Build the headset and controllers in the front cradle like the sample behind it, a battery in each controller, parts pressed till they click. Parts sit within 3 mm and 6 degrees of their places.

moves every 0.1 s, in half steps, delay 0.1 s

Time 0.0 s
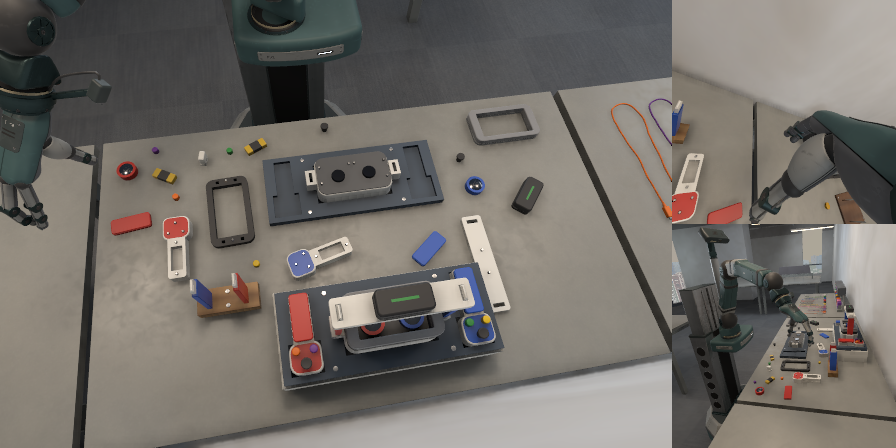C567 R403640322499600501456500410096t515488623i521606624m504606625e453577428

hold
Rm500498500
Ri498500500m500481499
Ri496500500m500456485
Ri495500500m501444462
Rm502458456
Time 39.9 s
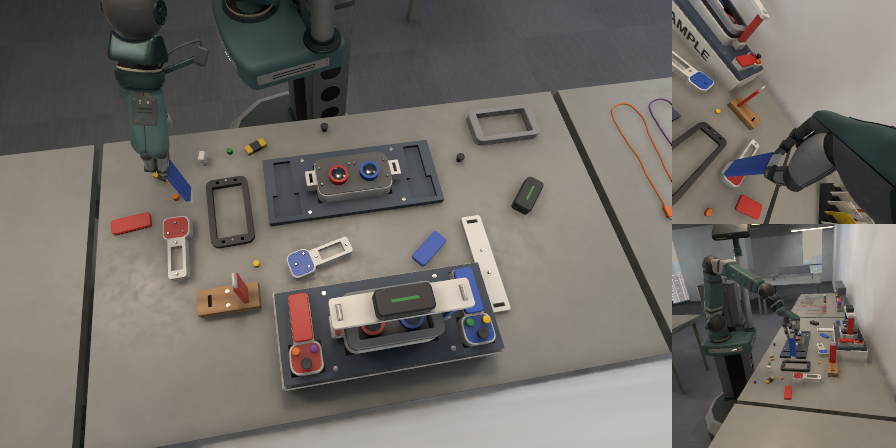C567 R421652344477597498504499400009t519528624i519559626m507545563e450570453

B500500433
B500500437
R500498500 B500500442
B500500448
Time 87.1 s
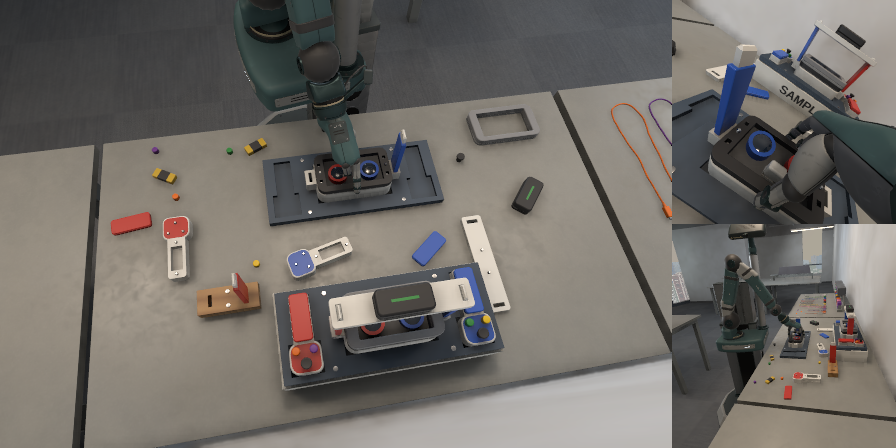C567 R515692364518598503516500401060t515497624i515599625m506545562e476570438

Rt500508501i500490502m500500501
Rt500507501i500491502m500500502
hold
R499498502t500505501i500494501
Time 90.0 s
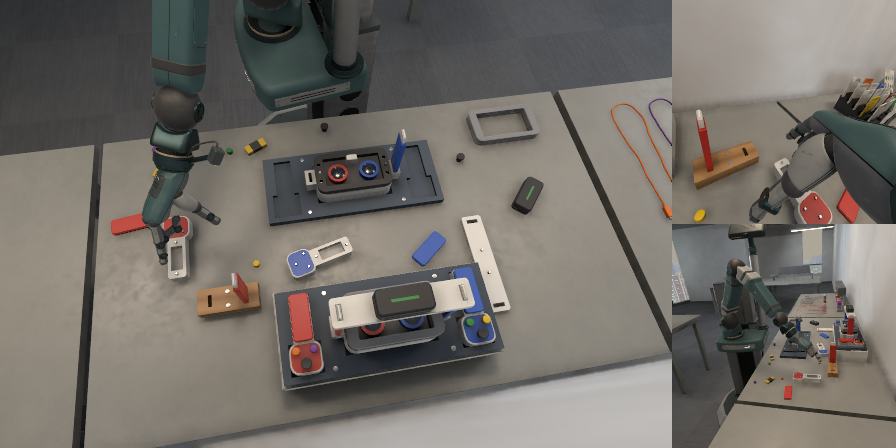C567 R437679317528589464428494430071t515488623i515604624m506544574e459576421

R499500502500500500500
B499500501
R500500500 B493500507
B480500520
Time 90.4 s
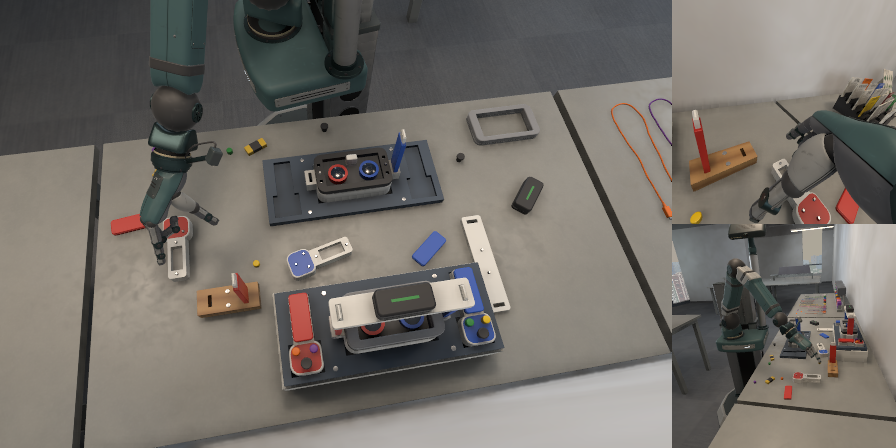C567 R438679317528589464428494430071t515488623i515604624m506544574e460576421

B465499536
R506498502 B453498549
R504498502 B445497557
B439497561
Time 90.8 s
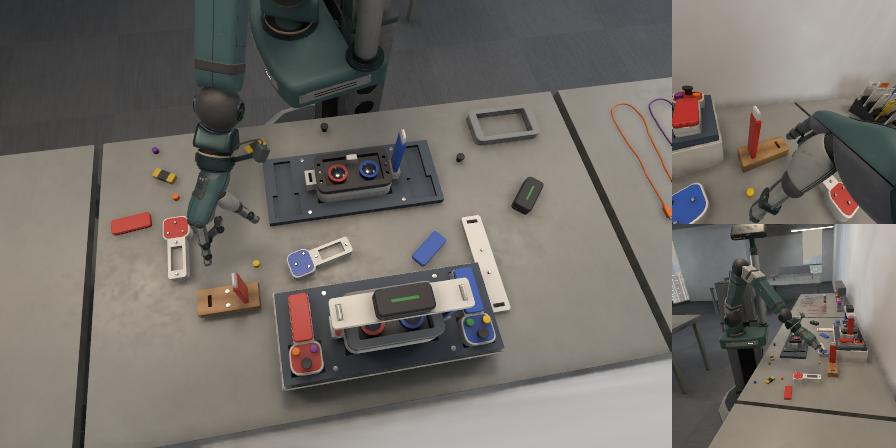C567 R469679318532589467437494423071t515488623i515604624m506544574e482576425

R502498501 B438496562
B441497560
B447497553
B457498542
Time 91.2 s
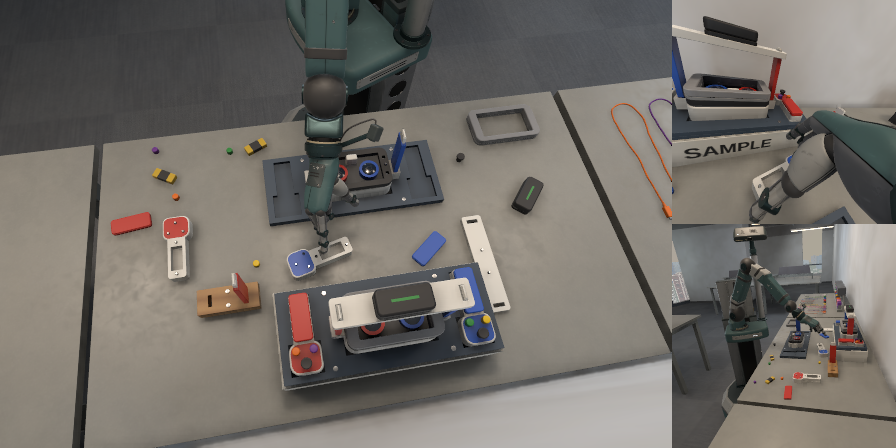C567 R518679328538589473452494413071t515488623i515604624m506544574e511576435

B469499530
R496500498 B484499515
R494500498
hold
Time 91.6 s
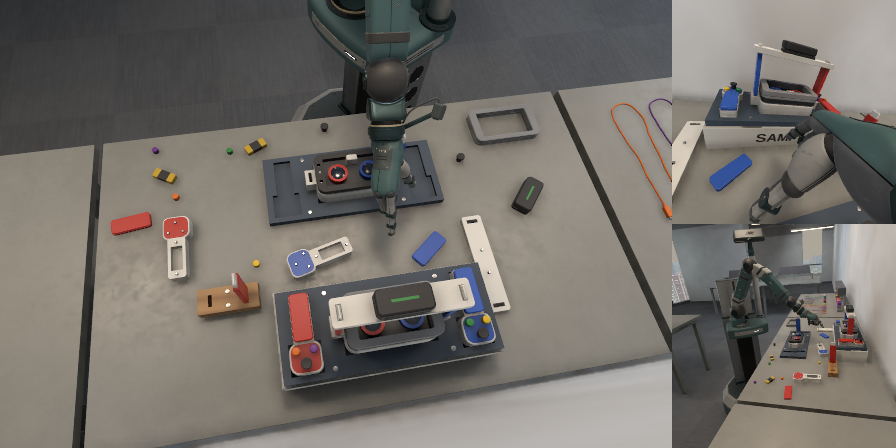C567 R538679335539589476458494409071t515488623i515604624m506544574e520576440

R500502500
hold
hold
hold
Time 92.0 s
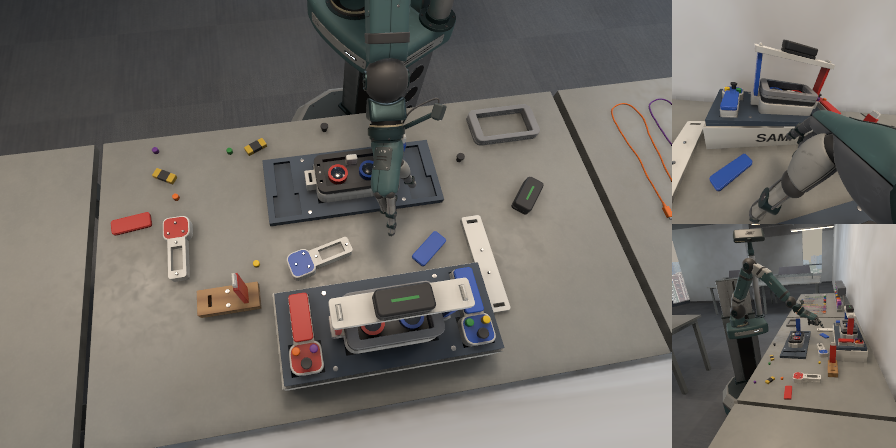C567 R538679335540589476458494409071t515488623i515604624m506544574e520576440

R479496498499506497500t500506501i500492501
R456492497499512497500t500511501i500487501
R429494495498518495500t500515501i500488501
R409498491496524494500t500511500
